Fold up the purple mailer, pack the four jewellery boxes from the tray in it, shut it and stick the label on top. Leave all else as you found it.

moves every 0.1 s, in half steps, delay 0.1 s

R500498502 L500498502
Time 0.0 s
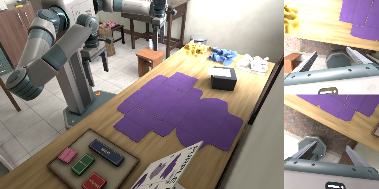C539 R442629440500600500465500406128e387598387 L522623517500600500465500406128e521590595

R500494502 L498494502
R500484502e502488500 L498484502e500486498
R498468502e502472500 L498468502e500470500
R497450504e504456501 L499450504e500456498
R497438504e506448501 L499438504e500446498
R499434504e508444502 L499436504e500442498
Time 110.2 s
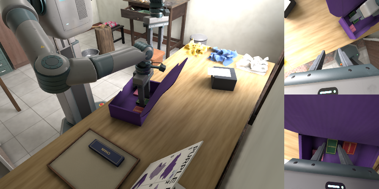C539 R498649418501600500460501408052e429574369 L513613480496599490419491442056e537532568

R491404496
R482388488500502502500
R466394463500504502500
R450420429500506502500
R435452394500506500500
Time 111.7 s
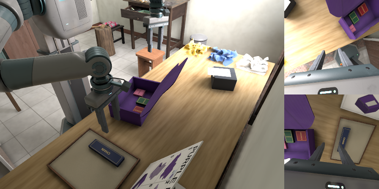C539 R465633358501600500446501416059e380560346 L513613480496599490419491442056e537532568

R473566419
R491558451498504502500
R500538478
hold
R500504500
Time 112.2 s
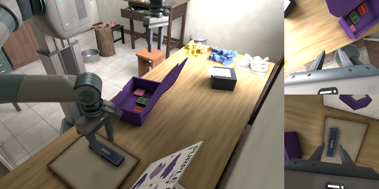C539 R462643347500600500444500417059e377563346 L513613480496599490419491442056e537532568

hold
hold
hold
R498514502
R496532501500500500493
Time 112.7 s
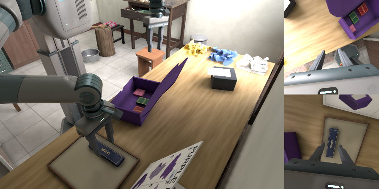C539 R462644347500600500444500417059e377563346 L513613480496599490419491442056e537532568

R495542503
R496542501
R500530502
R498520502
hold
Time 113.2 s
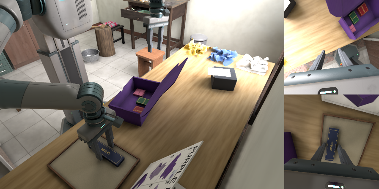C539 R461651347500600500444500417052e378566347 L513613480496599490419491442056e537532568

hold
R500498502
R500498502500500498474
hold
hold
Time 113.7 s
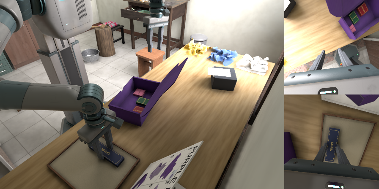C539 R461652347500600500444500417039e377567347 L513613480496599490419491442056e537532568

hold
R500496502
R500484502
R500468502
R500444502
R498428502
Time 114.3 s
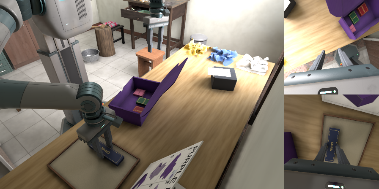C539 R461648347501600500444500417038e377565347 L513613480496599490419491442056e537532568

R498440502
R498462502
hold
hold
hold
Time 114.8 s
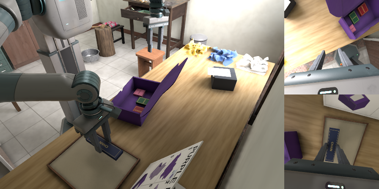C539 R461641347500600500444500417038e376562346 L513613480496599490419491442056e537532568

hold
R491474515500506500500
R488452530500512500500
R498438565500534500500e507478497
R516440599500554502500e533484500
R535450627500574502500e562496506
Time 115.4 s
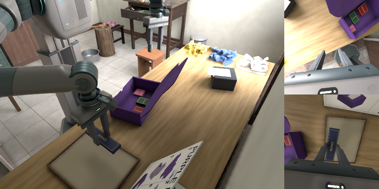C539 R461633354501600500432500427038e376559346 L513613480496599490419491442056e537532568

R548458644500586502500e582502510
R553468651500592500500e595510516
R552476655502596500500
R549486658502596498500
R545496659502596498500
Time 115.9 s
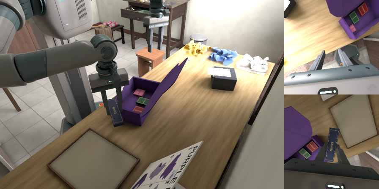C539 R471627383500600499402500479038e394561349 L513613480496599490419491442056e537532568

R541506657500594500500
R537520648500588500500
R530550622500572500500
R520580589500554498500
R510598553500532498500
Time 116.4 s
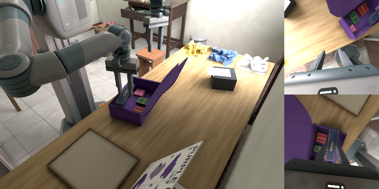C539 R478634410499600499406500534038e413570358 L513613480496599490419491442056e537532568

R503602525
R500588508
R498570502
R500546502
R498530502
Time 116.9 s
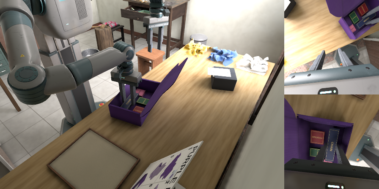C539 R479651413500600500409500540038e413580361 L513613480496599490419491442056e537532568

R498516502
hold
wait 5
R498498500
R496498497
hold
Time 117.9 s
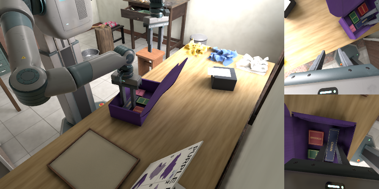C539 R479653413500600499408500540038e412581361 L513613480496599490419491442056e537532568

R498498500
hold
hold
R498498502500500500514
R498498500500500500508
hold
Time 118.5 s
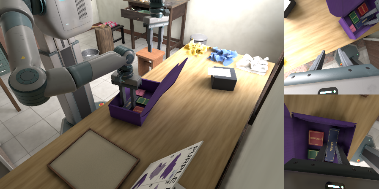C539 R479653413500600500408500540046e412581361 L513613480496599490419491442056e537532568

hold
R498488502 L501494494500506500500
R498470502 L506488481500516502500
R498446502 L513482464501530506500
R498424500 L518474447502542509500
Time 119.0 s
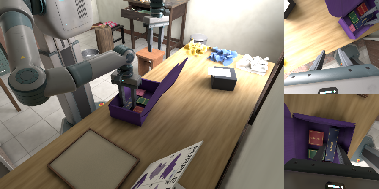C539 R479650413500600499408500540046e412579361 L514612479495599490417490445056e537532566

R498398498 L523470435502552511500
R501372496 L526466430502556511500
R505360483501500504500 L526466430500558510500
R513362462505500507500 L526464430500558510500
R523378431506500513500 L528464430500558510500
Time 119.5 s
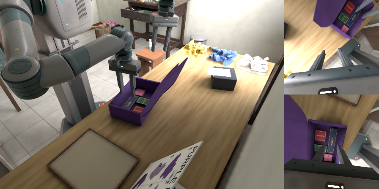C539 R480629412500600500408500540046e415567358 L519607466485599496404484478056e538532551

R533396400507500518500e511406486 L528464430500558510500e493494401
R541410382508500520504e514400490 L528464430502558511500
R545416370510500522500e521394498 L528464430500558510500
R548418369510500522500e535392509 L531466433500554508500
R548418367510500522500 L537472434500550508500
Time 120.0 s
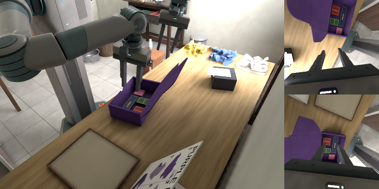C539 R487609391487599506409485540050e418548356 L525600451477597505404476517056e536531532

R556426376507500518505e566402539 L545480437501540506500
R569442393506500513500 L554488441501528504500
R582460414502500509500 L559496448500518502500
R589480438 L559502456
R583494461497500504500 L551506465
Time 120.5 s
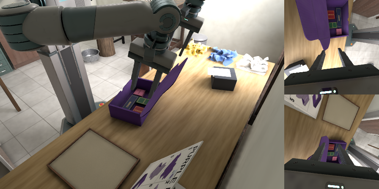C539 R500598368476596512412473539055e434535366 L535597439474596511412471538056e530532513

R557502480 L534504480
hold
hold
hold
hold
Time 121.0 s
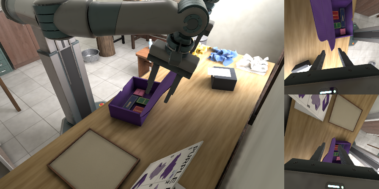C539 R510598364474596511412472539055e443535375 L541598435474596511412472539056e528533508

L500500502
hold
hold
R497498507 L498500502
hold
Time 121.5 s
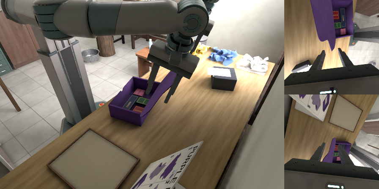C539 R510598364474596511412472539055e443535375 L541598435474596511412472539056e528533508

hold
hold
R491516506 L491516504
R484538511 L484538509
R473564515 L475564514e508530512
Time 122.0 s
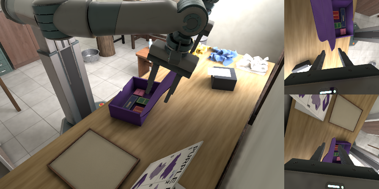C539 R509599365474596511412472539055e442536373 L541599435474596511412472539056e528534509

R468580516 L470578517e510538514
R468580516 L468578516
R470568517 L470568517
R468536516 L468536516
R464508518500500498475 L466508518500500500474
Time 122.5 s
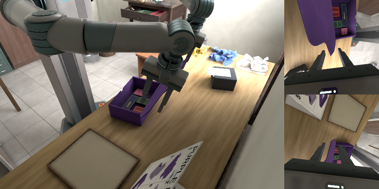C539 R504613367474596511412472539055e435544367 L535613438475596511412472539056e531541513

R459488521 L459488521
R457482520500502500460 L457482520500500500460
R466484518500508502477e478490486 L466484516502492498500
R475490514498518502490 L475490512504482499495
R477490514492536500500 L476492510507464493500
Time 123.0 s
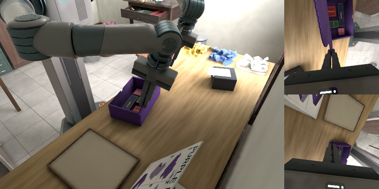C539 R497612371475596511413473541002e428542362 L528612441475596511411473537003e532539518

R472492519484554499500 L469492510509446487500
R466488526478574496500 L459490511512426482500
R463488534476590495500 L452490507514410480500
R464490540476600495500 L449490502514400480500e499468504
R469492543476604495500 L450492496512396480500e496462499
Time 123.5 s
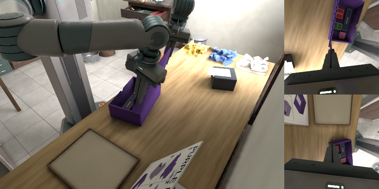C539 R491611374481598508439482577002e418540356 L522611442481598509402482494002e533534522

R475494546478606496500 L451494491512394482500
R480496549481606494500 L452496487510394481500
R484498550483606495500 L455498481507392483500
R490498551483606493500e489488496 L457500478505394483500e486472469
R496500550485606491500 L462502474503394484500e484472466
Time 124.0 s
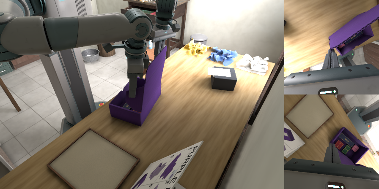C539 R487610383489599505506496600002e413538354 L512610440490599505430496429002e532527519

R501502547487602491500 L469502472501398486500e482472464
R506502542490596490500 L475502473500404488500e482476464
R509502536492588490500 L481502474498412489500e484480468
R511502529493574493500 L486502477498426491500
R510500522495558493500 L489500482497442493500
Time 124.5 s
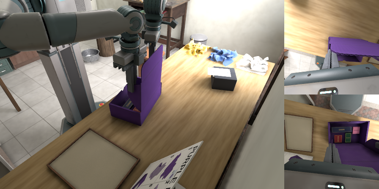C539 R487611391497600501567501575002e413537354 L507611434498600501489501401002e528521513

R508500514497538495500 L494500489499462496500
R503498507498514498500 L496498497498484498500
R496496497502480502500 L500496508500520502500
R490496486503448505500 L504496519501552506500
R488494479505428507500 L509494526502574511500
